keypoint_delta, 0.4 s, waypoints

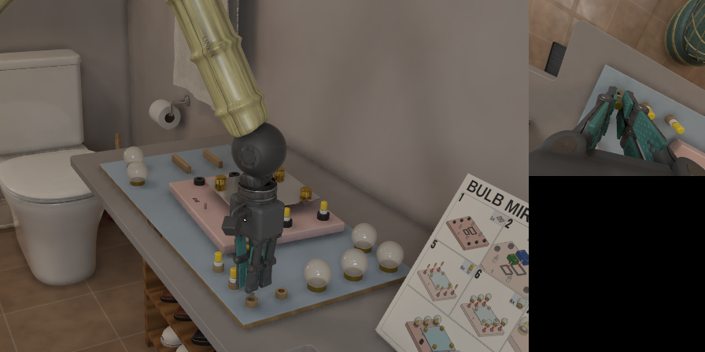R 5 585 978, 0 100 0, -65 0 76, 12. Camera 652, 1 38 93, 100 -4 0

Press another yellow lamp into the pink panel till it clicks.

R497453557492499507505499489
